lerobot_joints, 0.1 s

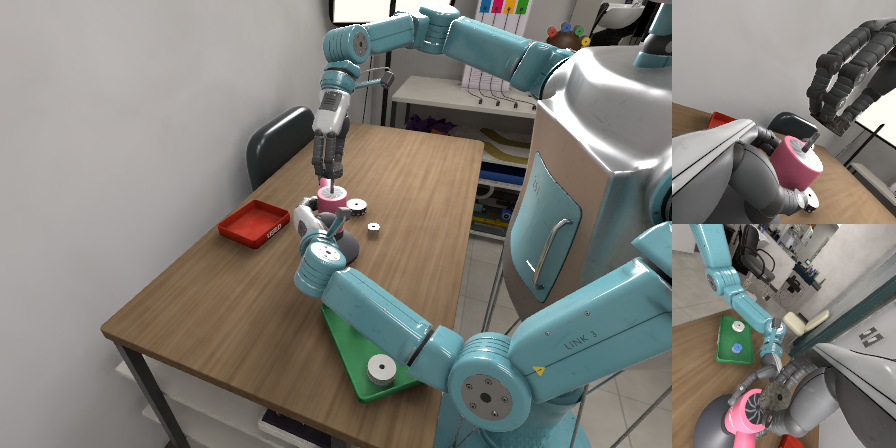R joints 115 40 -101 97 116 -53 -23, 514 -90 217, 0 0 -100, 26 97 0, 38, tips 15 18 124, 24 71 125, 7 72 126. L joints 42 7 -33 78 89 -51 17, 514 -92 117, -42 -88 -22, -90 43 0, 52, tips 15 -13 124, 21 -81 125, 4 -80 125. Torso joints 257. Base. Camera 425 541 541, 10 -80 -59, -99 -13 0
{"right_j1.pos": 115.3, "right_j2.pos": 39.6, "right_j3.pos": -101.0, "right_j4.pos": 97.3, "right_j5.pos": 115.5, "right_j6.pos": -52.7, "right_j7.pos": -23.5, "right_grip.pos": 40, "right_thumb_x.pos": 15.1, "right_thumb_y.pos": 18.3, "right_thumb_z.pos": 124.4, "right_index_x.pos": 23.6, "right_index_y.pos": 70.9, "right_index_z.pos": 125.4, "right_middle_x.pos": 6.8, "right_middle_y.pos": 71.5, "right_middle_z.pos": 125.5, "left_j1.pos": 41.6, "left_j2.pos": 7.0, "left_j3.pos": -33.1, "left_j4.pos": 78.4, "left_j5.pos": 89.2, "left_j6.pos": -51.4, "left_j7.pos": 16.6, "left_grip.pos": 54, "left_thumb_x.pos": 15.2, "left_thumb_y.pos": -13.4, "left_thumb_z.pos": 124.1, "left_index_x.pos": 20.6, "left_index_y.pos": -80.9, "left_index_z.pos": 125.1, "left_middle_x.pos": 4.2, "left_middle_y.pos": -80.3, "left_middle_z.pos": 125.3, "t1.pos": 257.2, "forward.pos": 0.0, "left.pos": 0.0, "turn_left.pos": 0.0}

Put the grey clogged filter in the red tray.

{"right_j1.pos": 116.1, "right_j2.pos": 39.4, "right_j3.pos": -100.1, "right_j4.pos": 96.7, "right_j5.pos": 116.3, "right_j6.pos": -54.3, "right_j7.pos": -23.3, "right_grip.pos": 24, "right_thumb_x.pos": 16.3, "right_thumb_y.pos": 30.9, "right_thumb_z.pos": 122.5, "right_index_x.pos": 22.7, "right_index_y.pos": 64.5, "right_index_z.pos": 124.2, "right_middle_x.pos": 6.6, "right_middle_y.pos": 63.9, "right_middle_z.pos": 123.4, "left_j1.pos": 41.7, "left_j2.pos": 7.0, "left_j3.pos": -33.2, "left_j4.pos": 78.4, "left_j5.pos": 89.1, "left_j6.pos": -51.4, "left_j7.pos": 16.9, "left_grip.pos": 39, "left_thumb_x.pos": 19.1, "left_thumb_y.pos": -49.8, "left_thumb_z.pos": 114.9, "left_index_x.pos": 20.2, "left_index_y.pos": -56.5, "left_index_z.pos": 120.1, "left_middle_x.pos": 4.5, "left_middle_y.pos": -64.6, "left_middle_z.pos": 121.3, "t1.pos": 257.3, "forward.pos": 0.0, "left.pos": 0.0, "turn_left.pos": 0.0}
